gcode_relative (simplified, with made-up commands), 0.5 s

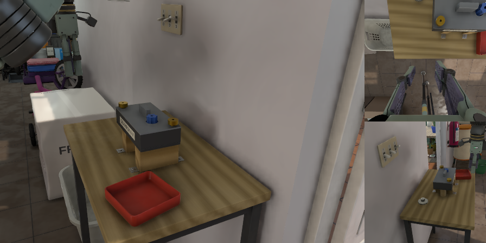R 608 16 1022, 2 -4 -100, -25 -97 3, 46. Camera 263 -825 1214, 63 67 -38, 74 -67 3

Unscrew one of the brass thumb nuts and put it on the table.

G91 G1 X58.3 Y-42.5 Z-17.1 A1.3 B0.8 C-59.3 S46.1
